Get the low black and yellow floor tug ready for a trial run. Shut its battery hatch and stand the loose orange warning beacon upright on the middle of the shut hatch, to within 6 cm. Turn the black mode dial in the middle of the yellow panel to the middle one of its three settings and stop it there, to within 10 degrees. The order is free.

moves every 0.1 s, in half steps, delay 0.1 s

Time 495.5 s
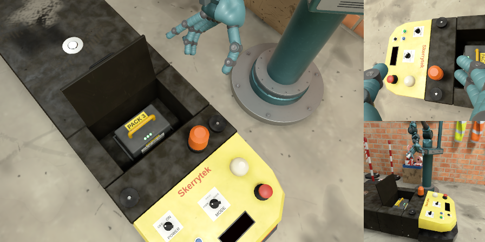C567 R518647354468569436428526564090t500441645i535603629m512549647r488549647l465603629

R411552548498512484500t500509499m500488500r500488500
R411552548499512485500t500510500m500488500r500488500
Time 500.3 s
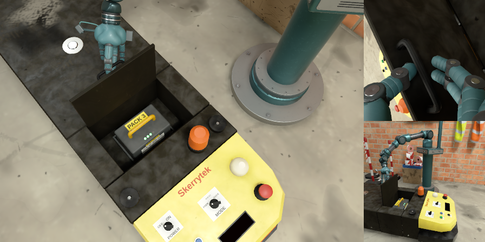C567 R445710384489573433490566574017t500481644i535602629m512517647r488517647l465602629

R502498495t500505500m500495500r500495500
R502498495t500505500m500495500r500495500
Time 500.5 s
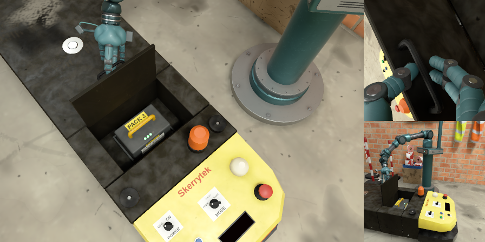C567 R445710383489573433490566574012t500484644i535602629m512514647r488514647l465602629

R502500495t500505500m500495500r500495500
R502498493503500501500t500504500m500495500r500495500
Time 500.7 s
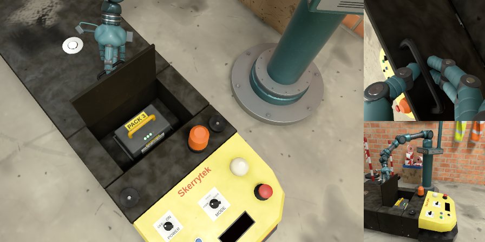C567 R445709383489573433490566574006t500486644i535602629m512511647r488511647l465602629

R504498492t500504500m500495500r500495500
R516498479506498504500t500504501m500499500r500496500
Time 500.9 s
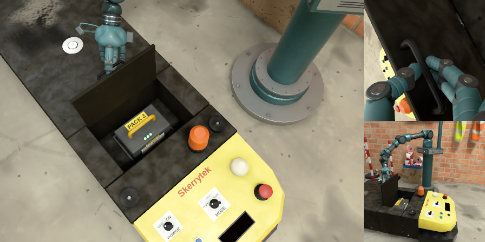C567 R446709382489574433490566575001t500489644i535602629m512509647r488508647l465602629

R529500464510498509500t500501500m500497499r500499500
R548506444516496513500t500506497i500497502m500492496r500494497l500497502
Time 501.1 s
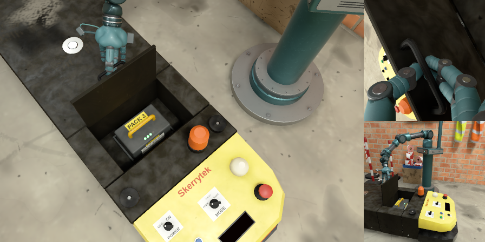C567 R447709381488575434489565576000t500490644i535603629m512508648r488506647l465603629

R561512433521496516500t500513493i500494505m500487494r500488494l500494505
R567524426524496519500t500517490i500494505m500484492r500485492l500494505
